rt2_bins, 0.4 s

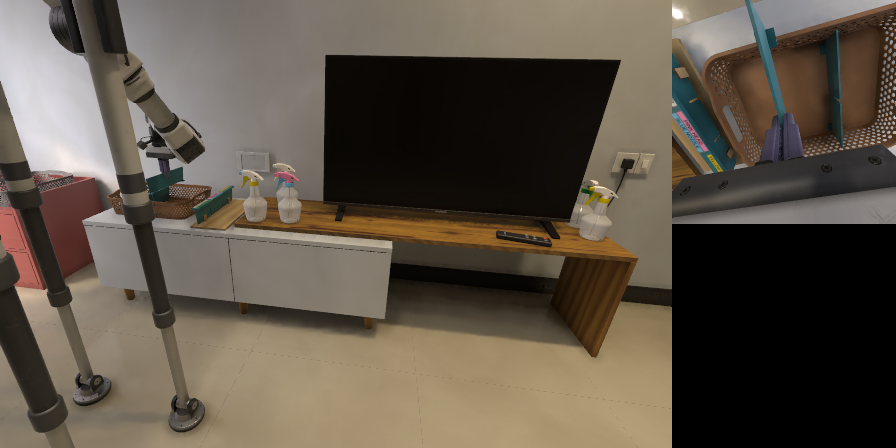R 684 248 565, 0 1 -100, -8 100 1, 2. Base. Camera -436 -726 905, 90 21 -38, 23 -97 3

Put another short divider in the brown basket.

0 138 127 114 128 128 128 255 128 128 128
